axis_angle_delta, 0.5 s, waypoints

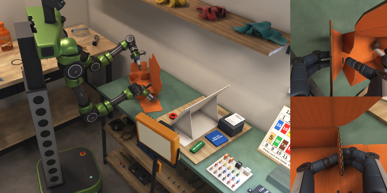R 672 -105 13, 75 -10 -65, -13 -99 -1, 0, tips 0 -7 127, 12 8 130, -12 7 129. L 666 160 104, 19 -33 -92, -20 -93 30, 30, tips 0 24 130, 12 -23 131, -12 -23 130. Base. Camera -149 -1681 1315, 35 73 -59, 92 -40 5

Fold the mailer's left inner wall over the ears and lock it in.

right position: -0.1 0.1 -1.1; rotation: -0.28 -0.95 0.10 0.8; thumb: 0.0 1.3 -0.9; index: 0.0 -1.2 -0.7; middle: 0.0 -1.1 -0.6
left position: -1.1 -9.0 1.1; rotation: 0.35 -0.92 0.16 9.1; gripper: 2.9; thumb: 0.0 0.1 0.0; index: 0.0 0.1 -0.1; middle: 0.0 0.0 0.0
base: 0.0 0.0 0.0
